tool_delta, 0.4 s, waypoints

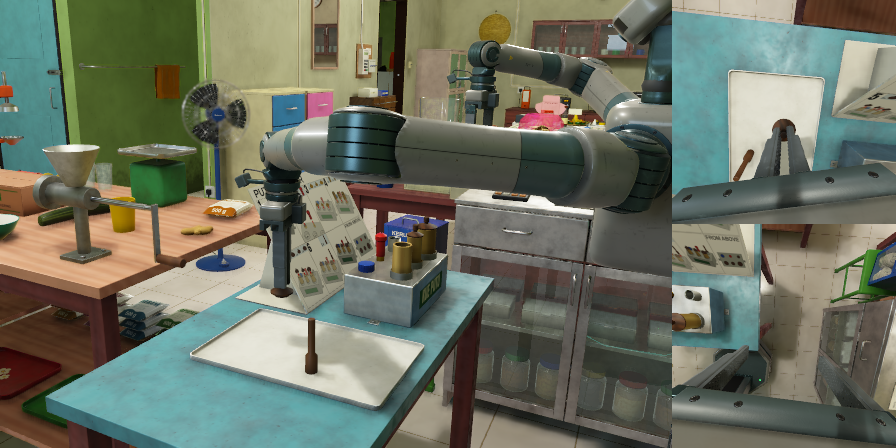R 397 230 1650, 0 100 0, 53 0 85, 128. L -100 419 1112, -1 100 0, 22 0 98, 12. Base. Camera 550, 0 26 97, 100 -2 0

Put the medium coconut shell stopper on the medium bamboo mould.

R500500500500500500500 L378599434500499500496 B500500500
